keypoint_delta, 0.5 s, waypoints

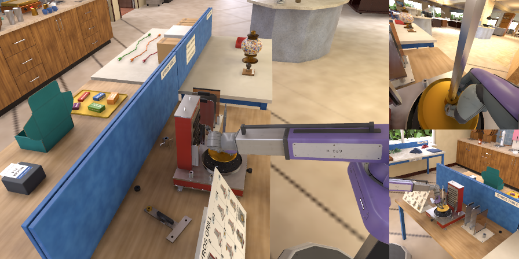R 137 864 1014, -21 88 43, 92 2 40, 22, tips 14 26 122, 23 63 123, 6 63 122, -8 28 65, -17 31 57. Base. Camera 1021, 0 59 81, 100 1 0

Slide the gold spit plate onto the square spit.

R501501500495499498503499502t500498499i500502500m500502499r500501500l501500501
